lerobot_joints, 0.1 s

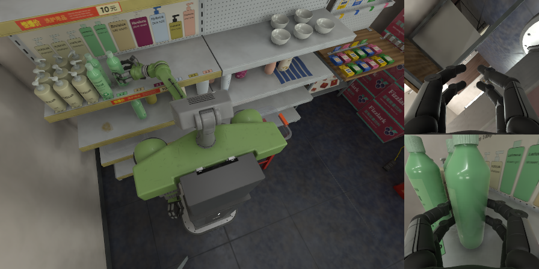R joints -29 37 41 59 55 -75 88, 646 268 1126, 49 85 -18, 87 -50 0, 52, tips 18 -37 146, 18 31 146, -18 31 146, -18 -37 146. L joints 1 -19 11 41 112 146 -108, -67 235 452, -97 14 -19, 4 -71 -71, 20, tips 18 18 146, 18 -18 147, -18 -18 147, -18 18 147. Torso joints 519. Base. Camera -239 112 1863, 45 -16 -88, -34 -94 0
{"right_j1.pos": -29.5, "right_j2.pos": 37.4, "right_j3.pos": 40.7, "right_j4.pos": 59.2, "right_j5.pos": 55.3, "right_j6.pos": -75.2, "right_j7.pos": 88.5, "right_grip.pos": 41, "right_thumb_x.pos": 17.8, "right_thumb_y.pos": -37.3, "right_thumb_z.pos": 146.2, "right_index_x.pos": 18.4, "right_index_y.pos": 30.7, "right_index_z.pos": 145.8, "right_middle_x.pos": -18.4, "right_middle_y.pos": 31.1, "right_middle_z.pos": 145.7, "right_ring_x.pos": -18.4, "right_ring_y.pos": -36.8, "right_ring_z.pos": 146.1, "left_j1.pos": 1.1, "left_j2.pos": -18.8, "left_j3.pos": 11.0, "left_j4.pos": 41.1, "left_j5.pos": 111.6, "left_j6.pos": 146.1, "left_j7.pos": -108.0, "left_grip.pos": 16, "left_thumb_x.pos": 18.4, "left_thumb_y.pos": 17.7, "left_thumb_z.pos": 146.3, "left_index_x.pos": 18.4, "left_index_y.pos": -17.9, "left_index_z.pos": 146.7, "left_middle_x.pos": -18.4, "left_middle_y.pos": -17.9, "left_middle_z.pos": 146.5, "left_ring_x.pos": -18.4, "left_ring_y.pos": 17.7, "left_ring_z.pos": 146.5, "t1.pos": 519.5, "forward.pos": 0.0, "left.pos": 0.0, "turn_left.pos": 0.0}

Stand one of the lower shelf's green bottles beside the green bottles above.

{"right_j1.pos": -29.5, "right_j2.pos": 37.4, "right_j3.pos": 40.7, "right_j4.pos": 59.2, "right_j5.pos": 55.2, "right_j6.pos": -75.3, "right_j7.pos": 88.5, "right_grip.pos": 29, "right_thumb_x.pos": 17.9, "right_thumb_y.pos": -19.6, "right_thumb_z.pos": 142.3, "right_index_x.pos": 18.4, "right_index_y.pos": 5.5, "right_index_z.pos": 137.6, "right_middle_x.pos": -18.4, "right_middle_y.pos": 5.3, "right_middle_z.pos": 137.8, "right_ring_x.pos": -18.4, "right_ring_y.pos": -10.5, "right_ring_z.pos": 139.2, "left_j1.pos": 1.1, "left_j2.pos": -18.8, "left_j3.pos": 11.0, "left_j4.pos": 41.1, "left_j5.pos": 111.6, "left_j6.pos": 146.0, "left_j7.pos": -108.0, "left_grip.pos": 15, "left_thumb_x.pos": 18.4, "left_thumb_y.pos": 17.6, "left_thumb_z.pos": 146.3, "left_index_x.pos": 18.4, "left_index_y.pos": -17.4, "left_index_z.pos": 146.2, "left_middle_x.pos": -18.4, "left_middle_y.pos": -18.3, "left_middle_z.pos": 146.6, "left_ring_x.pos": -18.4, "left_ring_y.pos": 17.6, "left_ring_z.pos": 146.2, "t1.pos": 519.5, "forward.pos": 0.1, "left.pos": 0.0, "turn_left.pos": 0.0}
